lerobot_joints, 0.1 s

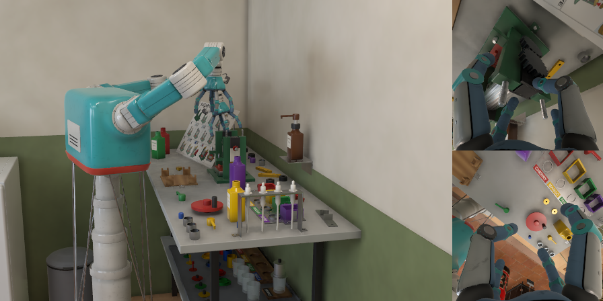R joints 122 97 -86 120 126 -103 156, 311 -350 347, -1 -1 -100, -27 -96 1, 46, tips 0 -28 123, 66 0 123, 0 31 124, -66 0 123. L joints 94 31 -73 72 -86 75 132, 565 27 194, 19 -25 -95, 32 93 -18, 35, tips 0 19 121, 66 0 123, 0 -29 123, -66 0 123. Torso joints 457. Base. Camera -662 -2252 646, 46 86 -21, 88 -47 0
{"right_j1.pos": 121.7, "right_j2.pos": 96.8, "right_j3.pos": -86.5, "right_j4.pos": 120.1, "right_j5.pos": 125.5, "right_j6.pos": -103.2, "right_j7.pos": 156.2, "right_grip.pos": 37, "right_thumb_x.pos": 0.0, "right_thumb_y.pos": -28.2, "right_thumb_z.pos": 123.3, "right_index_x.pos": 66.2, "right_index_y.pos": 0.0, "right_index_z.pos": 123.2, "right_middle_x.pos": 0.0, "right_middle_y.pos": 31.4, "right_middle_z.pos": 123.6, "right_ring_x.pos": -65.6, "right_ring_y.pos": 0.0, "right_ring_z.pos": 123.2, "left_j1.pos": 94.3, "left_j2.pos": 31.2, "left_j3.pos": -73.1, "left_j4.pos": 71.7, "left_j5.pos": -85.8, "left_j6.pos": 75.0, "left_j7.pos": 132.1, "left_grip.pos": 28, "left_thumb_x.pos": 0.0, "left_thumb_y.pos": 19.0, "left_thumb_z.pos": 121.0, "left_index_x.pos": 65.9, "left_index_y.pos": 0.0, "left_index_z.pos": 123.0, "left_middle_x.pos": 0.0, "left_middle_y.pos": -29.5, "left_middle_z.pos": 123.4, "left_ring_x.pos": -66.4, "left_ring_y.pos": 0.0, "left_ring_z.pos": 123.2, "t1.pos": 457.0, "forward.pos": 0.0, "left.pos": 0.0, "turn_left.pos": 0.0}

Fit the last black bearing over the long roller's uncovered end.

{"right_j1.pos": 121.7, "right_j2.pos": 96.7, "right_j3.pos": -86.5, "right_j4.pos": 120.1, "right_j5.pos": 125.5, "right_j6.pos": -103.2, "right_j7.pos": 156.2, "right_grip.pos": 37, "right_thumb_x.pos": 0.0, "right_thumb_y.pos": -27.5, "right_thumb_z.pos": 123.0, "right_index_x.pos": 65.8, "right_index_y.pos": 0.0, "right_index_z.pos": 123.1, "right_middle_x.pos": 0.0, "right_middle_y.pos": 31.5, "right_middle_z.pos": 123.7, "right_ring_x.pos": -65.9, "right_ring_y.pos": 0.0, "right_ring_z.pos": 123.1, "left_j1.pos": 95.9, "left_j2.pos": 31.5, "left_j3.pos": -72.1, "left_j4.pos": 70.7, "left_j5.pos": -84.5, "left_j6.pos": 76.8, "left_j7.pos": 131.6, "left_grip.pos": 33, "left_thumb_x.pos": 0.0, "left_thumb_y.pos": 27.0, "left_thumb_z.pos": 122.0, "left_index_x.pos": 65.9, "left_index_y.pos": 0.0, "left_index_z.pos": 122.8, "left_middle_x.pos": 0.0, "left_middle_y.pos": -29.2, "left_middle_z.pos": 124.2, "left_ring_x.pos": -66.3, "left_ring_y.pos": 0.0, "left_ring_z.pos": 123.3, "t1.pos": 457.0, "forward.pos": -0.1, "left.pos": 0.0, "turn_left.pos": 0.0}
